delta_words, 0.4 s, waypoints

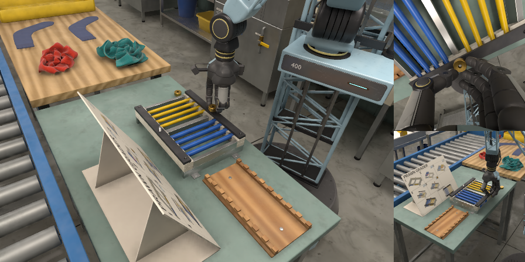R 107 559 831, 1 100 0, -7 0 100, 4, tips 0 -14 173, 30 21 179, 0 13 176, -30 10 176. Base. Camera 1415, 3 63 77, 100 -5 0

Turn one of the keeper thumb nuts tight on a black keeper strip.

R left 8 up 6 near 2 tipaway 0 open 40t500481502i500510499m500519502r500520502 B501500500
